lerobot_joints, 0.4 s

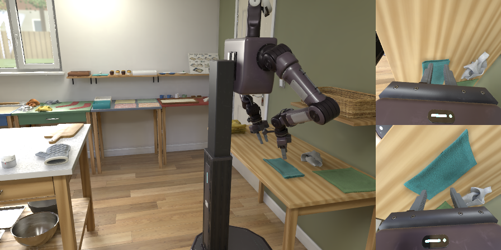R joints 28 45 -94 119 -19 -68 -34, 252 -75 109, 30 8 -95, 52 82 23, 58. L joints 38 63 -114 125 8 -48 8, 239 141 113, 32 -21 -92, 95 6 32, 26. Torso joints 932. Base. Camera -589 -1359 676, 21 94 -27, 98 -22 0
{"right_j1.pos": 28.4, "right_j2.pos": 45.4, "right_j3.pos": -94.4, "right_j4.pos": 119.1, "right_j5.pos": -19.5, "right_j6.pos": -67.7, "right_j7.pos": -33.5, "right_grip.pos": 53, "left_j1.pos": 37.9, "left_j2.pos": 62.8, "left_j3.pos": -113.9, "left_j4.pos": 125.0, "left_j5.pos": 7.8, "left_j6.pos": -48.3, "left_j7.pos": 7.5, "left_grip.pos": 24, "t1.pos": 932.2, "forward.pos": 0.0, "left.pos": 0.0, "turn_left.pos": 0.0}

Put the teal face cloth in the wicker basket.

{"right_j1.pos": 25.4, "right_j2.pos": 38.0, "right_j3.pos": -85.5, "right_j4.pos": 113.4, "right_j5.pos": -38.3, "right_j6.pos": -69.9, "right_j7.pos": -39.3, "right_grip.pos": 53, "left_j1.pos": 40.1, "left_j2.pos": 66.1, "left_j3.pos": -110.6, "left_j4.pos": 126.2, "left_j5.pos": -3.1, "left_j6.pos": -47.1, "left_j7.pos": 13.7, "left_grip.pos": 24, "t1.pos": 932.2, "forward.pos": 0.0, "left.pos": 0.1, "turn_left.pos": 0.0}
